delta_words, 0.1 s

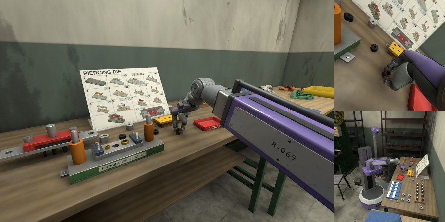R 51 301 622, 0 100 0, -56 0 83, 14, tips 14 31 122, 24 61 123, 6 60 123, -8 29 65, -17 31 57. Base. Camera 323, 0 33 95, 100 0 0

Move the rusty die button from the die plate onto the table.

R down 1 tipaway 0 open 1t500499500i500501500m500500499r501500500l501500500 B500500500
